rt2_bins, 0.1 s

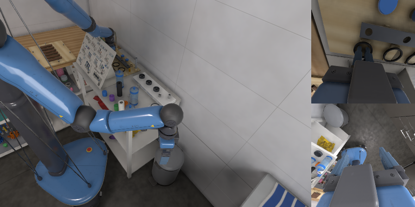R 591 -300 270, 0 0 -100, 0 -100 0, 94. L 233 709 32, -3 -2 -100, 60 -80 0, 12. Base. Camera 479 -669 931, 10 69 -72, 99 -4 11

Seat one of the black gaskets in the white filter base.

0 128 128 128 128 128 128 0 128 128 128 128 128 128 193 128 128 128
